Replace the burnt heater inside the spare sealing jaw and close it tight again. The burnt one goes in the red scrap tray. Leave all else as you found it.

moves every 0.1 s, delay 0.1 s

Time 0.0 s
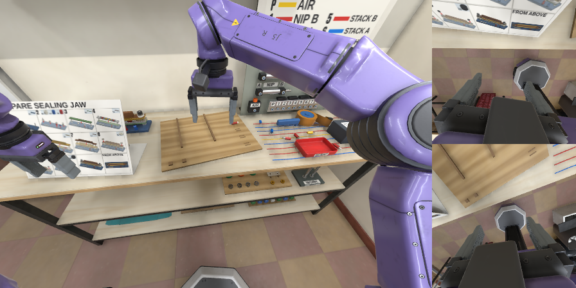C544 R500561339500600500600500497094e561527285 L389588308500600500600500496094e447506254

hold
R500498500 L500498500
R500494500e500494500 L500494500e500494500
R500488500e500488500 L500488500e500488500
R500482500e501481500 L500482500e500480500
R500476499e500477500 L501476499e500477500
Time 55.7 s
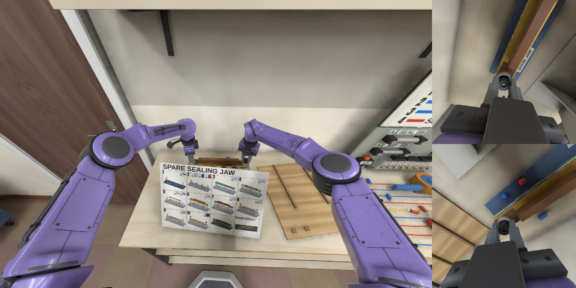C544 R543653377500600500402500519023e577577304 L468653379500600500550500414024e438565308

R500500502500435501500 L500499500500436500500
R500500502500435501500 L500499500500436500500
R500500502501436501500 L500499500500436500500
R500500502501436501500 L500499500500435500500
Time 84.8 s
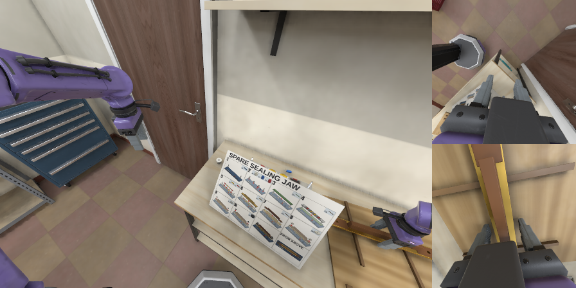C544 R669670293500600500466500406061e635590220 L432594346500600500489500599047e431512267

R497456503
R491450509499501499500
R479455523498503497500
R467466538497504496500
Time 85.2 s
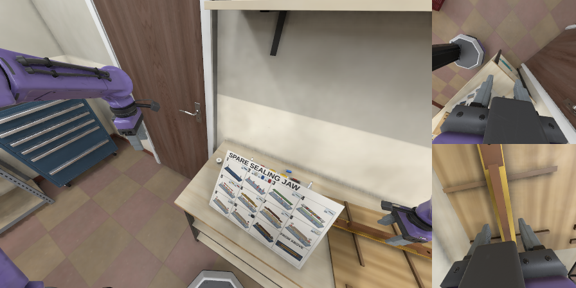C544 R667656295500600500465500406061e636588219 L432593346500600500489500599047e431512267

R459477550497505495500
R456485553497505495503
R453488553497505495500
R451490551497505495495
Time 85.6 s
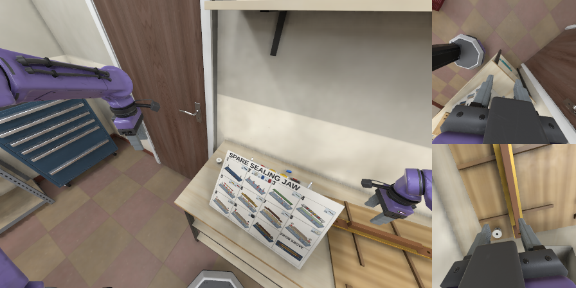C544 R652648312507600496459499409064e638579234 L432594346500600500489500599047e432511267

R449492549498504496500
R447495548499504496495
R444498545499503497500
R442499544499502497494
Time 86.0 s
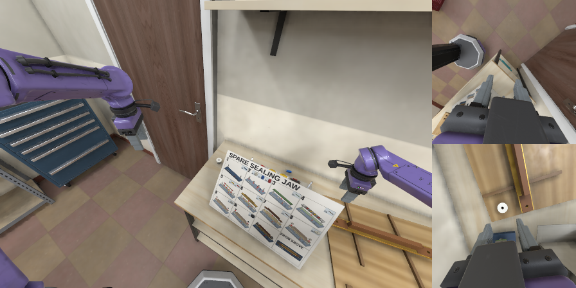C544 R634645329513599493454499411053e633569255 L432593346500600500489500599047e432511267

R441501543499502497500
R441501542499502497495
R440502542499502497500
R441502541499502497496
